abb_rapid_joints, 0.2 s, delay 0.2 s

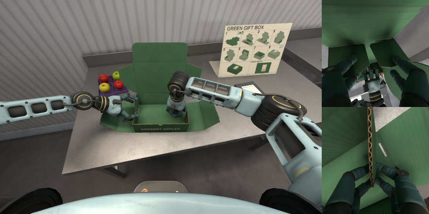R joints 68 26 -83 92 -114 90 4, 475 -78 25, 5 -6 -100, -48 -88 3, 0, tips 19 -6 129, 19 6 129, -19 5 130, -19 -5 130. L joints 94 66 -121 115 -66 21 24, 466 131 77, 31 -69 -66, 95 14 29, 75, tips 19 44 131, 19 -47 131, -19 -41 131, -19 43 131. Torso joints 671. Base. Head 0 54. Camera 124 -1 561, 59 0 -81, 0 -100 0
T_ROB_R: MoveAbsJ [68.3,25.6,-83.2,91.5,-113.6,89.6,4.1], vmax, fine, tool0;
T_ROB_R: g_MoveTo 0.0;
T_ROB_R: Set_thumb [18.8,-6.3,128.7];
T_ROB_R: Set_index [18.6,6.0,128.8];
T_ROB_R: Set_middle [-18.6,4.6,130.3];
T_ROB_R: Set_ring [-18.6,-4.7,129.9];
T_ROB_L: MoveAbsJ [94.3,66.5,-120.8,115.2,-65.6,20.6,24.0], vmax, fine, tool0;
T_ROB_L: g_MoveTo 74.8;
T_ROB_L: Set_thumb [18.6,43.7,130.8];
T_ROB_L: Set_index [18.6,-47.3,130.7];
T_ROB_L: Set_middle [-18.6,-40.9,130.6];
T_ROB_L: Set_ring [-18.6,43.4,131.0];
Set_torso [670.8];
Set_base [0.0,0.0,0.0];
Set_head [0.1,54.1];

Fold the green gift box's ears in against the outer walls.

T_ROB_R: MoveAbsJ [68.1,25.5,-83.1,91.2,-113.1,89.5,3.7], vmax, fine, tool0;
T_ROB_R: Set_thumb [18.5,15.9,114.8];
T_ROB_R: Set_index [18.6,-26.5,104.9];
T_ROB_R: Set_middle [-18.6,-31.3,100.8];
T_ROB_R: Set_ring [-18.6,30.8,101.6];
T_ROB_L: MoveAbsJ [86.0,56.9,-111.5,99.1,-44.7,41.4,12.0], vmax, fine, tool0;
T_ROB_L: g_MoveTo 73.8;
T_ROB_L: Set_thumb [18.6,43.9,130.8];
T_ROB_L: Set_index [18.6,-45.7,131.8];
T_ROB_L: Set_middle [-18.6,-46.1,131.6];
T_ROB_L: Set_ring [-18.6,43.7,131.0];
